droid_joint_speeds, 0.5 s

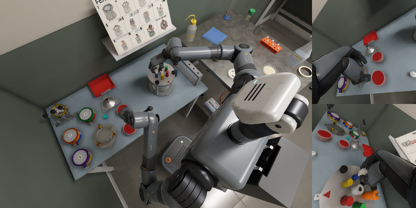R joints 28 69 -34 115 73 -53 -2, 568 -224 238, 2 1 -100, 71 70 2, 16, tips 16 31 123, 25 64 125, 6 64 124, -14 43 56. L joints 9 27 -34 133 2 -97 45, 475 132 245, 1 1 -100, -100 -3 -1, 37, tips 17 -20 124, 26 -73 125, 6 -73 125, -13 -40 66. Torso joints 782. Base. Camera 180 229 1043, 27 -30 -92, -77 -64 -2

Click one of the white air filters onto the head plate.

[-0.01, -0.01, -0.01, -0.01, -0.02, 0.02, -0.01, 0.99, 0.001, 0.003, -0.002, 0.000, 0.000, 0.000, 0.000, -0.002, -0.001, 0.000, 0.000, 0.000, 0.00, 0.00, 0.00, 0.00, 0.00, 0.00, 0.00, 0.62, 0.000, 0.000, 0.000, 0.000, 0.000, 0.000, 0.000, 0.000, 0.000, 0.000, 0.000, 0.000, 0.000, 0.000, 0.000, 0.000]
